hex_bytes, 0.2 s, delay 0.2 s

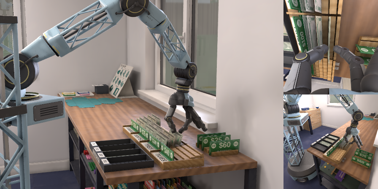R 168 438 1763, -12 99 -3, 95 12 28, 12, tips 0 -19 176, 30 125 157, 0 17 178, -30 125 157. Base. Camera 539, 0 15 99, 100 0 0

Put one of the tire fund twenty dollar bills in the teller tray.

800800800800800800EB8800800800800800800800800800800800800800800800
